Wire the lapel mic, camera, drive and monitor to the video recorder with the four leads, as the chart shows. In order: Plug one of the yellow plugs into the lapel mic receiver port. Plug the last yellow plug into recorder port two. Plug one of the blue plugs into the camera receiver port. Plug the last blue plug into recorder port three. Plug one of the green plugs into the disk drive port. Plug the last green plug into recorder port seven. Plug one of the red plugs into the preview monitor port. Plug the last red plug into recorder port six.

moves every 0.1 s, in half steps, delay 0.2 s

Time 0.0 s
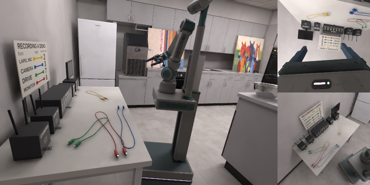C517 R525531597414541471539519410110e590452547

hold
B505500500
B518500500
B533500500
B546500500
B551500501
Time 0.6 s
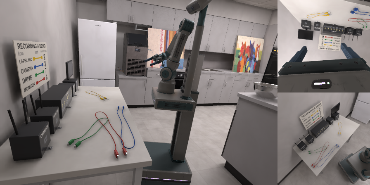C517 R521531597413541471539519410110e587452547

B549500501
B539500501
B524500500
hold
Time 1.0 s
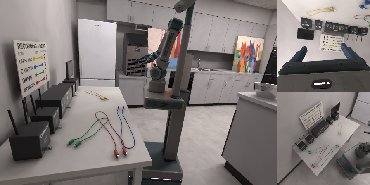C517 R499531596414541471539519410110e567452547

hold
hold
hold
hold
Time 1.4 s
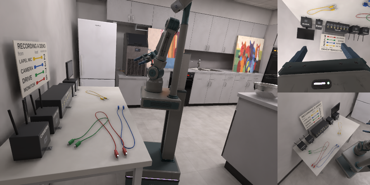C517 R496531597414541471539519410110e561452547

hold
hold
R500502500502500499500
R500510500504498495500
R499520503507494488500
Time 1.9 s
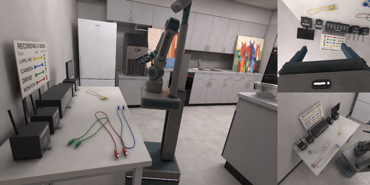C517 R496531597414541471539519410110e561452547

R499532506512490482500
R500542507516484477500
R503552512522480471500
R505560518528476467500
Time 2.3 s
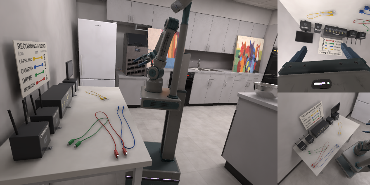C517 R496535597418549470544520413110e559451548

R507562529535472462500
R508564538540466459500
R507562550547458459500
R500558565553452460500
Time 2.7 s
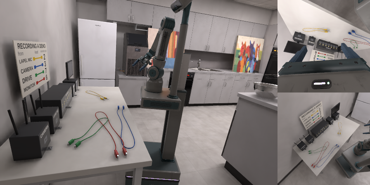C517 R497548601438573469564524427110e552450553

R487548578558444461500
R469536590565436464500
R442524596568428469500
R407512595570420475500
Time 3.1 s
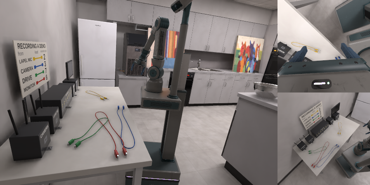C517 R496560614472595486591522464110e540450559

R367502586570410480500
R325494561569400488500e421516514
R289488525564394496500e421520512
R262488481560388503500e418524507
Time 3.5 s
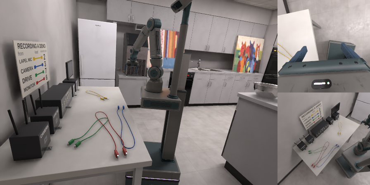C517 R477563633487596525595505530110e525451563

R244490433555382511500e413528500
R244492387550380517500e413534495
R263494353543382522500e413538493
R292498331535384524500e414544490
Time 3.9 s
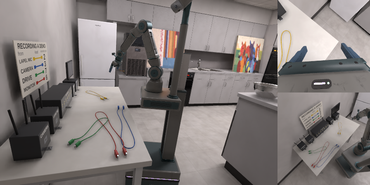C517 R428561630455579542544478587110e507456565

R327502327530388523500e417548488
R368508333527394523500e419552487
R409518352522398519500e422556487
R446530375521402513500e426560487
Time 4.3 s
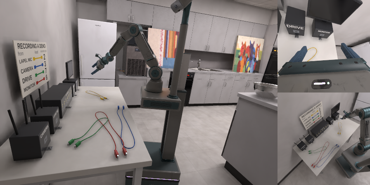C517 R384561596421561507472454584110e489466563

R480542398519408507500e432562488
R510552417518412498500e438564486
R534562436517416489500e442564486
R554568452515420483500e447564485
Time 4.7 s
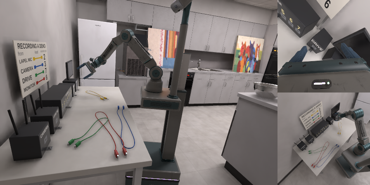C517 R371567567428555459431439539110e473478560

R568566469513426477500e453562483
R577560482514432471500e459560482
R582552496514438467500e465556480
R582544508514446464500e468554481
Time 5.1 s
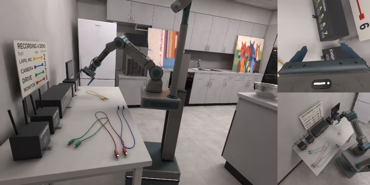C517 R382581556468567433417446485110e462491557

R578534516514452464500e473550482
R569522521513458465500e477546484
R562512524511466466500e481542486
R552506523511472469500e486536486
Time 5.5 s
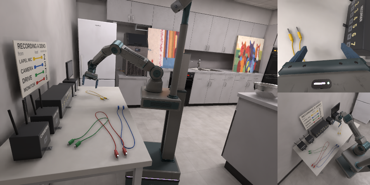C517 R399590557514576437421470446110e455502552

R540502521511476473500
R531500518510482479500
R523500513506488484500
R516498509504492488500
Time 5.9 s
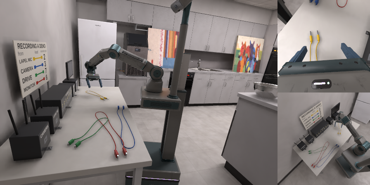C517 R411592562544574450431491428110e452510550

R508498504
hold
hold
hold
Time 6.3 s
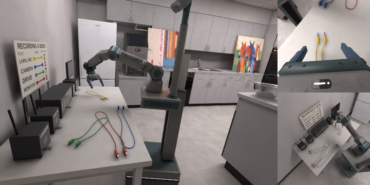C517 R414592564554572455436500423110e451513549

R511516488500498500469
R524532475500498500460
R532544465500500500460
R535550462500500500460
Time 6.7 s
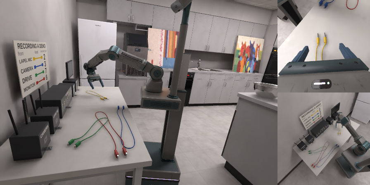C517 R416594562554572456437500423084e451512548

R534554468
R530554473
R521548481
R514542488
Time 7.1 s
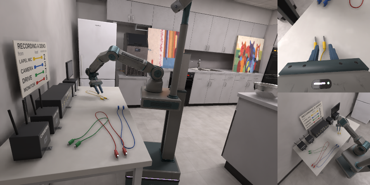C517 R423605555554572456436500423030e451513541

R510536493
R508530494
R504516495
hold
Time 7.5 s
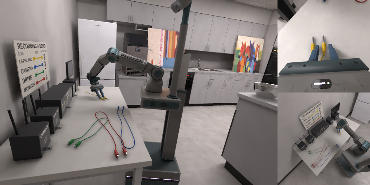C517 R426614553554572456436500423030e451516539

hold
R501500502500500500470
hold
hold
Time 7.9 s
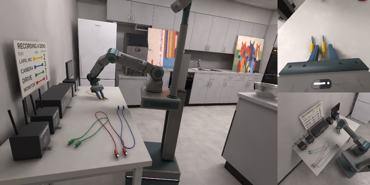C517 R427615552554572456436500423029e450517539

hold
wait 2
R500470500
R499440498e516462487
R498420494501502502500
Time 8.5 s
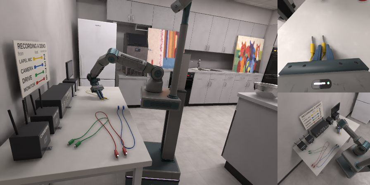C517 R427615552554571456436500423013e450517539

R501418483500506500500
R502424463500518500500
R501434437498532501500
R500456413498544501500
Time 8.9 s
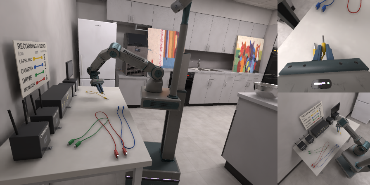C517 R427598550552572454434500425013e455507536

R500476399497550499500
R500490395498552501500
R500494395498554501500e549454451
R500492395498554501500e552458448
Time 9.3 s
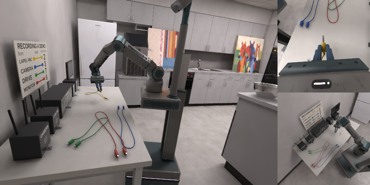C517 R427590531534572439413500451013e463494530

R498492396500554500500
R498494396500554500500
R499494397499554503500
R497492398499554503500
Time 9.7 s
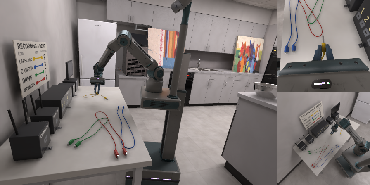C517 R427589508508572431401501489013e474485519

R498492400499554503500e569466456
R498492400498554501500e570474453
R500492402498554501500e571478455
R500492402499554503500e572484457
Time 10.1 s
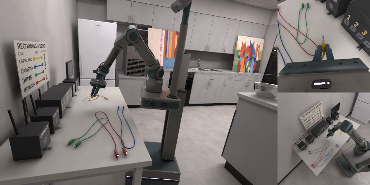C517 R427587486480572433404500528013e488477511

R500492402501554502500e573492451
R500492402501554502500e573502447
R501492403499554503500e573514440
R497494406498552501500e572528431
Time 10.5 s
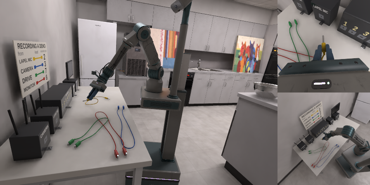C517 R427586466456572447423500564013e503473501

R492494405498550501500e566540425
R481500407499548503500e549554426
R471506413499544503500
R454516427501532502500
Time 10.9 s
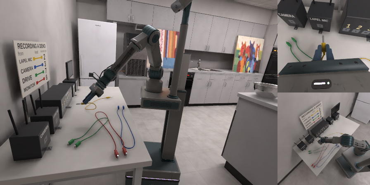C517 R426586446439572467452501588013e517478488

R442522445501522502500
R442522467
R452518482498502501500
R471510493498500501500
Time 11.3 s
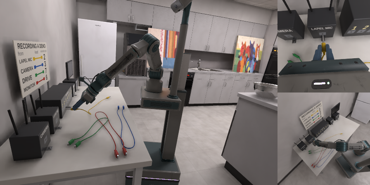C517 R415590431433572482474499596013e515494475

hold
R500498500
hold
hold
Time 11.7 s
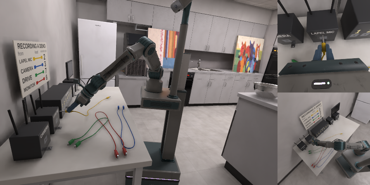C517 R411592430433572482474500597013e512496475

hold
R499524498
R496548498499500498500
R495560496499502498500
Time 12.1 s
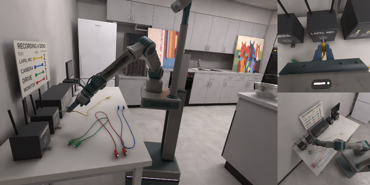C517 R411592430433572482474500596013e512496475

R493556497499502498500
R488538496
R481522496
R486508497
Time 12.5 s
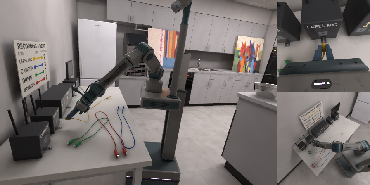C517 R410604430434572482475501597013e510504471

hold
hold
hold
hold
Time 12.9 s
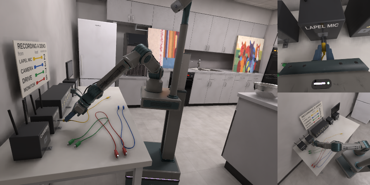C517 R407606429434572482475501597013e507507471

R498500501499500498500
R497500499
R494500499
R492500498
R492500498
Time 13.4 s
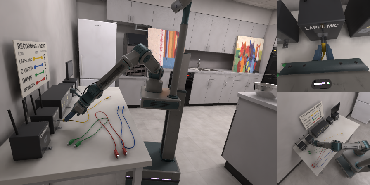C517 R407606429434573481475502597013e506507471

R492500498
R489500498
R489500498
R489500498
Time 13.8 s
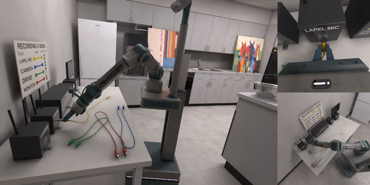C517 R405606428434573482475502597013e504508472

R488500496
R485500496498500501500
R482500495
R478498493
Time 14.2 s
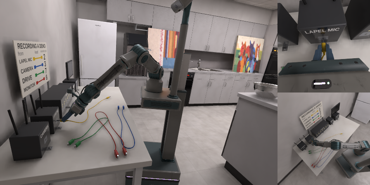C517 R404606428435573482475501597013e502508472

R478500493
R482500495
R477500494
R473500492
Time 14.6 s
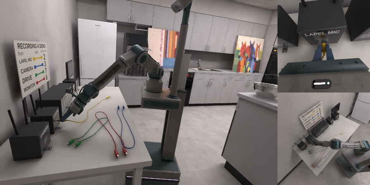C517 R402606428435574482475502597013e500509473

R473502492
R476500492
R474500493
R476500492
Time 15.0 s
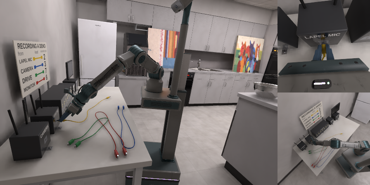C517 R400606427435574482475501597013e498510474

R485500496
hold
hold
R486500497
R483500497
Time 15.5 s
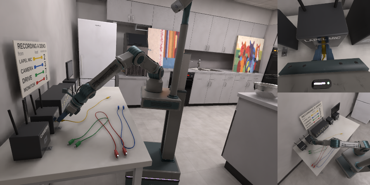C517 R398606426435574482475502597013e496511474

R482500495
R482500495
hold
hold
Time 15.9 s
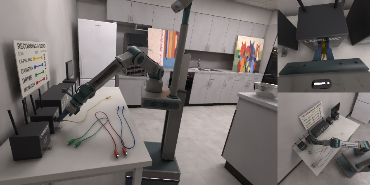C517 R398606426435574482475502597013e496511475

R491500497
R497498499
R503498501
R506498501
hold
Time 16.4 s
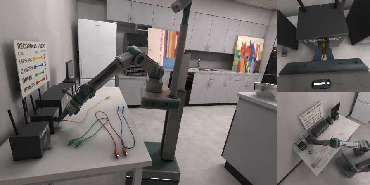C517 R398606426435573481475502597013e497511474

R505498504
R506498501
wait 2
R504498502
R501500502500500500517
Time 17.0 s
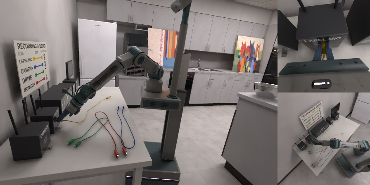C517 R398606426434573481475502597013e498511474

hold
hold
R498498501
R501494502
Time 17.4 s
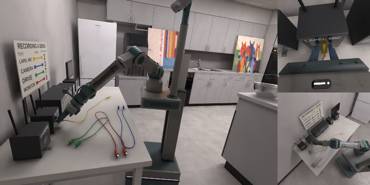C517 R398606426434573481475502597030e498511474

R516474506500502500500
R532450512500504500500
R541436533500512500500
R543442558500522500500
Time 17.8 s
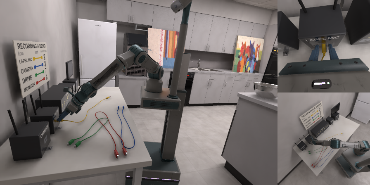C517 R400602427434573482475502597030e499509474

R535464585500538500500
R526484605500552500500e550488488
R520498617502558499500
R519500619502558499500
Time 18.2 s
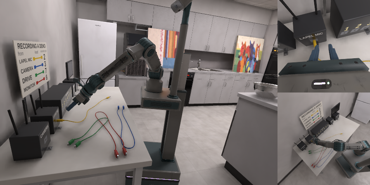C517 R408592441432573495496502600030e511498474

R521502618501558502500
R523502617501560502500
R523502617502560499500
R523502617502558499500
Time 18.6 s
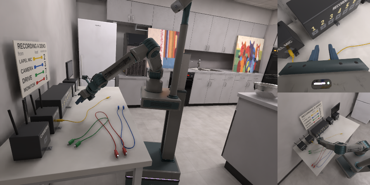C517 R412593466436573524537502593030e518498472

R524502619502558499500
R526502615502558499500
R528502614500558500500
R526502612500558500500
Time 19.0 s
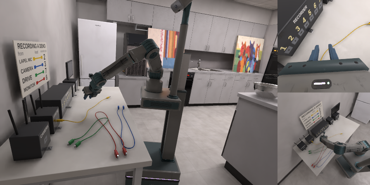C517 R417593491453573549572501569030e517499471

R528500611502558499500
R527502609502558499500
R529502608500558500500
R529502608500558500500
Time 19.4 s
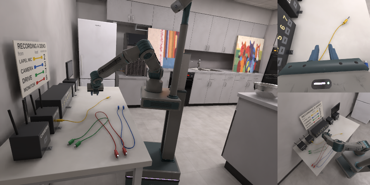C517 R423593515478573564595501532030e510501473

R529502608499556498500
R528506604501554497500
R528514599502552499500
R527522590500546500500
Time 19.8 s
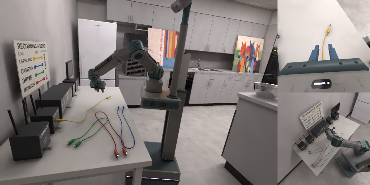C517 R429594538506574567600500490030e497502478

R521530568500530500500
R514534543500514500500
R508524519
hold
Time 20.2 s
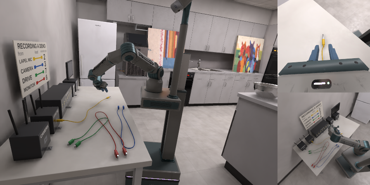C517 R434600556526573563593500462030e483507486

hold
hold
hold
R503518512
